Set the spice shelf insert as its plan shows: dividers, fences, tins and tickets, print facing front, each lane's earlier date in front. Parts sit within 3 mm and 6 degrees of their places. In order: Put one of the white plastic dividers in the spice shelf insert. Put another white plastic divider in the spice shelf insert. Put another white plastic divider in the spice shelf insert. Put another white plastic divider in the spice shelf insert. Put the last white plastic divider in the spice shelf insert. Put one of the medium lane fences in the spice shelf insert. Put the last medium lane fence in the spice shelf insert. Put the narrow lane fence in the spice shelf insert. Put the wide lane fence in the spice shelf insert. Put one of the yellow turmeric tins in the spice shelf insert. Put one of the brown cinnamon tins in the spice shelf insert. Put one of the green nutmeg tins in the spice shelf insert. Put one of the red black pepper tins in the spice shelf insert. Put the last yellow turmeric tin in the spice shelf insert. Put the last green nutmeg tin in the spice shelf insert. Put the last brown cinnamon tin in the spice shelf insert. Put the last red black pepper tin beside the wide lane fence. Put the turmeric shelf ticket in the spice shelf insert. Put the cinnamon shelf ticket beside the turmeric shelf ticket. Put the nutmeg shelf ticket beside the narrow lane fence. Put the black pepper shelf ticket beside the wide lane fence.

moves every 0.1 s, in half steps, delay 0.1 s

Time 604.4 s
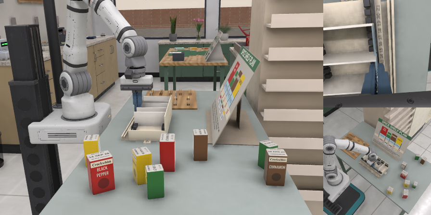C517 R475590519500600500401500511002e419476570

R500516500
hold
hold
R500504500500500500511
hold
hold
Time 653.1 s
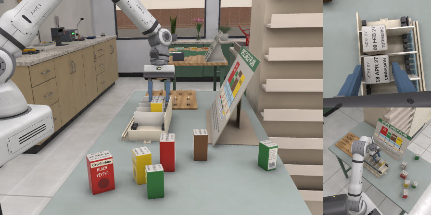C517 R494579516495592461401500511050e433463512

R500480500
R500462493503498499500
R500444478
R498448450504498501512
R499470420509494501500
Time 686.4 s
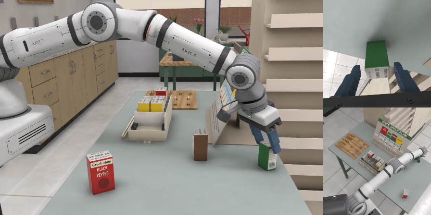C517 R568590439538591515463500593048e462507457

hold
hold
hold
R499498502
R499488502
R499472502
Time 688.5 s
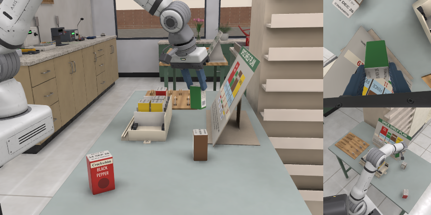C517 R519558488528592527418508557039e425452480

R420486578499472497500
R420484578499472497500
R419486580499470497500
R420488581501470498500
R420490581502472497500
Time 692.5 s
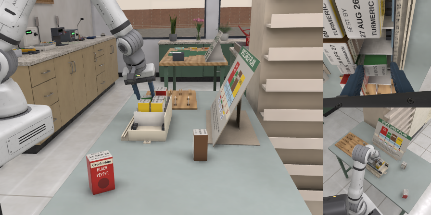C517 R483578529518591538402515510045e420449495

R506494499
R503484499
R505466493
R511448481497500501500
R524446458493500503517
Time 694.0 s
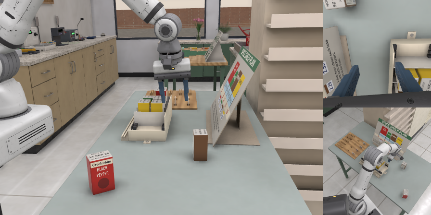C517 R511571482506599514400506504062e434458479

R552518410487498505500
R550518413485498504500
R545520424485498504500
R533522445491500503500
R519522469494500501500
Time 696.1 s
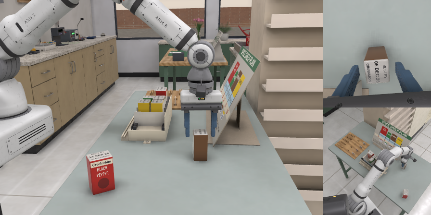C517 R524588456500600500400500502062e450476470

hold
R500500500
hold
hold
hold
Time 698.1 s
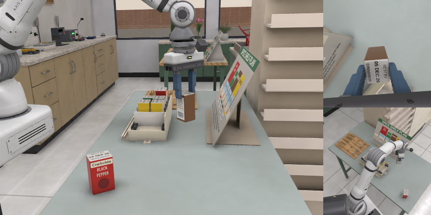C517 R513560471502600499424501435039e431456479

R479482527498462499500
R478482526498464499500
R479484527498464499500
R479486527500462500500
R479484527498462499500
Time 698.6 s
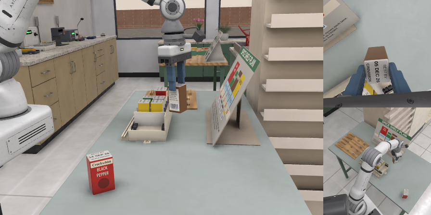C517 R508556478504600499448501415039e425451482

R479486527498464499500
R479486527498464499500
R479488527498462499500
R479488527498462499500
R479490527498462499500
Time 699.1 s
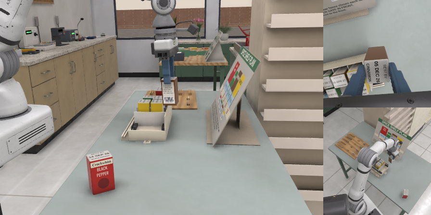C517 R502553486506600499484500401039e418448485

R479490527497462501500
R479488527497464501500
R479488527497464498500
R478488526497462498500
R478488526498462499500
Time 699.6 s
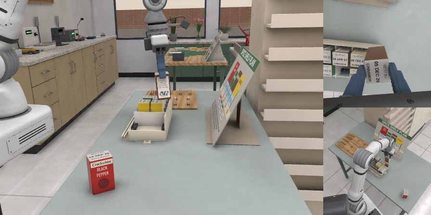C517 R496550493507600499520497402039e412444488

R479488527498462499500
R481490528496462499500
R479490527496464499500
R479490527497464501500
R479490527498462499500
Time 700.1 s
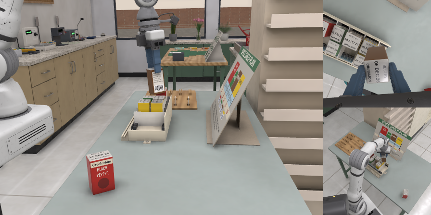C517 R491548500508600498549494413039e406442490

R479490527497462498500
R479492527496464499500
R479492527496464499500
R482494526496462499500
R482496526496462499500
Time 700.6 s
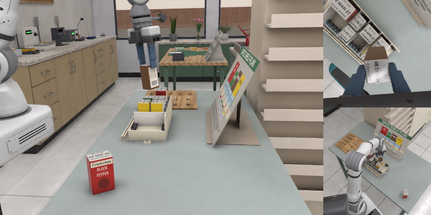C517 R485546508510599498579491439039e401440491

R482496526497462501500
R482498526498464499500
R480500525497464498500
R482504526496464499500
R485510526496464499500
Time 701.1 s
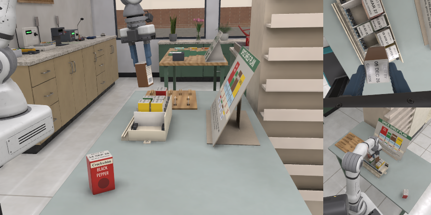C517 R480546515511599498595489470039e397439493

R489522524496464499500
R493530522496468499500
R500532514498480499500
R503528507500492500500
R502514501500498500500
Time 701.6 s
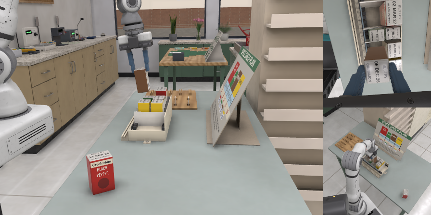C517 R479554519512599498599488489039e401440495

R501504498
hold
hold
R503508499
R504520498
R504536498
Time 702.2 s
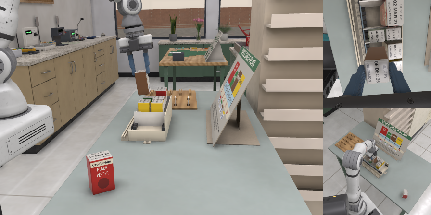C517 R480556518512599498599488489039e403441496

R506546499501500498500
R503552499
R503552499
R503550499
R503546499
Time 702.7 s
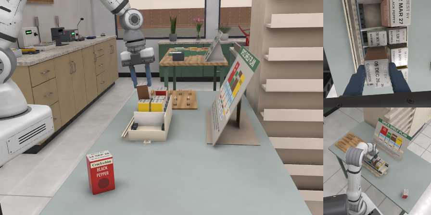C517 R481570518513599499599487490039e411445499

R502536501
R500528500
R500522500
R500518500
R500508500
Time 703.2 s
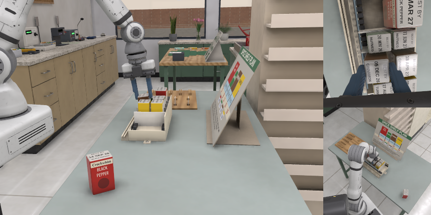C517 R481578518513599499599487489039e417448500

hold
hold
R500502500500500500510
R500502500500500500505
hold
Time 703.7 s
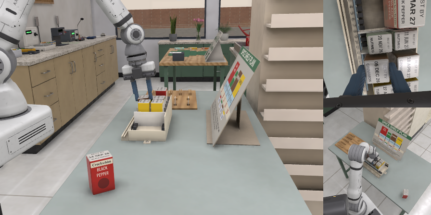C517 R481578518513599499599487489045e417448500

hold
hold
hold
R500498500
R500492500
R498488499
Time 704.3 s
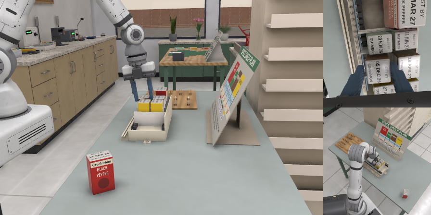C517 R481577518513599499599487489044e416448500

R500488500
R502492501
R504496501
R506498499
R507500497
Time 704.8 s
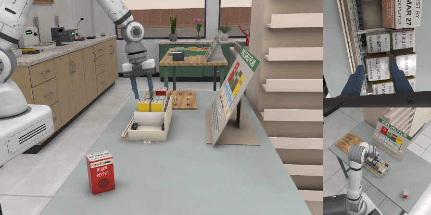C517 R482575518513599499599487490044e416447500

R507498497
R503488499
R499478494500502500500
R492476466502510501500
R486482432503518502518
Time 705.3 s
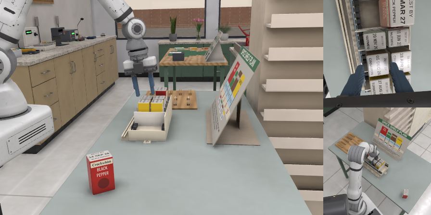C517 R482571513512599499598488484044e413446498

R480490409503526502500
R478498398502530504500
R476502394502530504500
R475504391502530504500
R475504391502532504500
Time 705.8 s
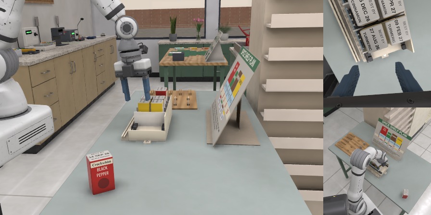C517 R476571488509600499592491461062e409443486

R477506392502532504500
R477506392502530504500
R475504391501530506500
R475504391501532506500
R477504392499532504500
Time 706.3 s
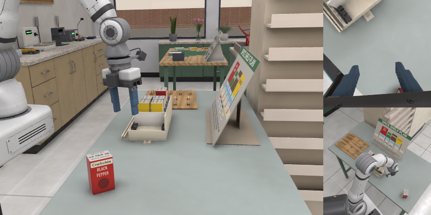C517 R469572456505600500575496433062e408443475

R477506392499530504500
R476504389499530504500
R476504389499532504500
R477506392499532504500
R480508402499528504500
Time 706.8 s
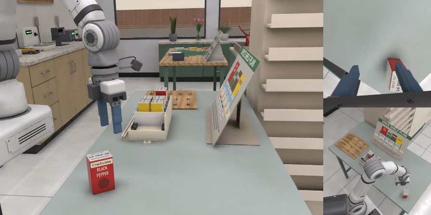C517 R463574430502600500555499416062e408445462

R483512415501524503500
R488516443499516502500
R494516469499508502500
R499510487
hold
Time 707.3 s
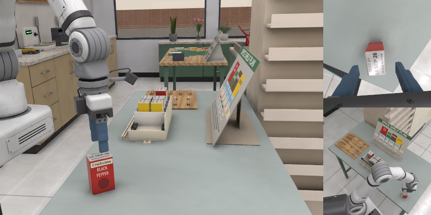C517 R460577416500600501544500410062e410449454

hold
hold
hold
hold
R499504502
R498510503
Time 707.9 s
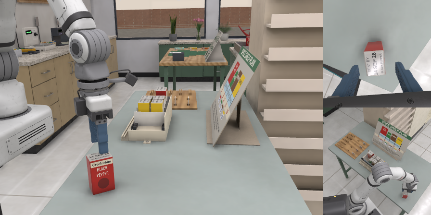C517 R459578417500600500544500410062e411449454

R498518503
R496526502
R496530502
R498530503
R499522502
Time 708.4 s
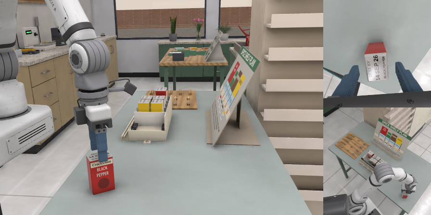C517 R459584417500600500544500410062e414451452

R500514500
R500506500
hold
R500500500499500502467
hold
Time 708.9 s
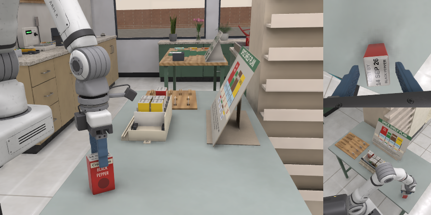C517 R459586417499600500544500410062e415452451

hold
hold
hold
hold
R499498502
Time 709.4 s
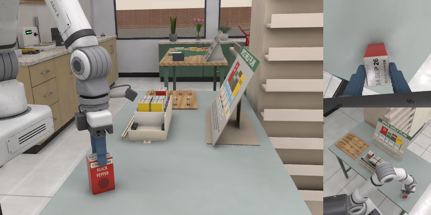C517 R459586417499600500544500410039e415452451

R499488502
R501474503
R504452512501506498500
R505434528501514498500
R507432551500524500500
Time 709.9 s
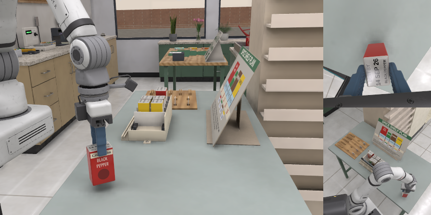C517 R459575421500600500537500407039e410448456

R509442569498532499500
R511454576499536497500
R511464576502538497500
R511472576502538497500
R513478577501538498500
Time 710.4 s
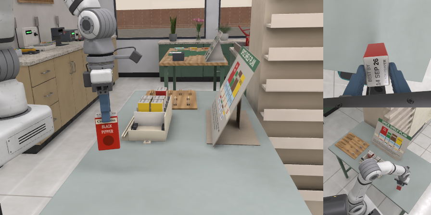C517 R462565440502600499507499400039e401441470

R513480577501536498500
R513482577504536498500
R510482577504538498500
R510482577502538497500
R513482577502538497500
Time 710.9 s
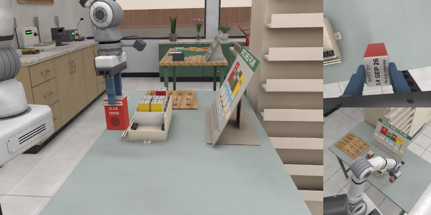C517 R466559463504600499469500405039e396439478

R513482577502538497500
R513482577504536498500
R511482576504536498500
R511482576504538498500
R513482577502538497500
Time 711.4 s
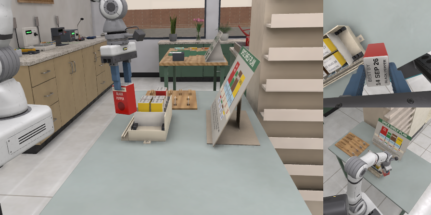C517 R469555481505600499441502420039e393438484

R513480577502536497500
R511480576504536498500
R511482576504538498500
R513482577504538498500
R513482577504538498500
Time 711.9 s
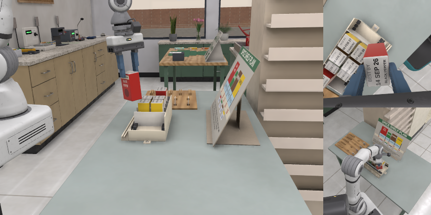C517 R472550504508600498415506448039e393438489

R511482576504538498500
R511484576504536498500
R513484577504536498500
R513486577505538496500
R514492575505538496500
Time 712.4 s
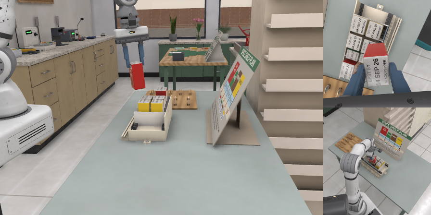C517 R476546523509600498403509478039e396439495

R515498573504536498500
R517508570504534498500
R520526562504532498500
R521540551504526498500
R517538531504514498500
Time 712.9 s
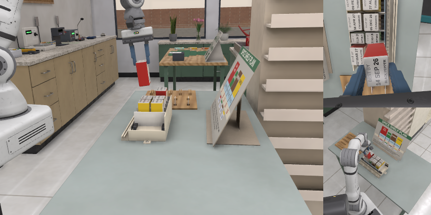C517 R481551540511599498401511508039e405443504

R510528510501506498500
R503514499
hold
hold
hold
hold
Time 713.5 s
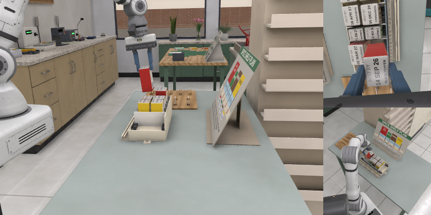C517 R482555542511599498401512511039e407445506

hold
R504506498502500501500
R505516496
R507530497
R506542499
R504548498
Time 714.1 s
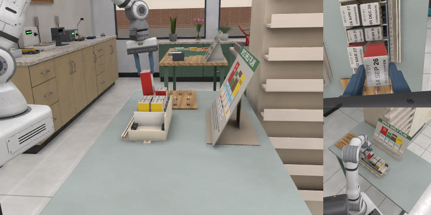C517 R483562541511599499401511511039e411447507

R504548498
R503544499
R502538501
R502530501
R500524500
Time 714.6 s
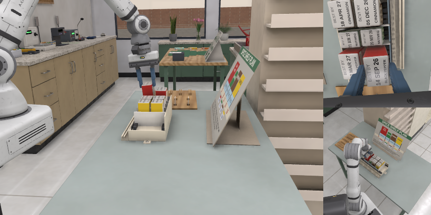C517 R484573541511599499401511511039e417451510

R500520500
R498516499
hold
R500502500
hold
hold
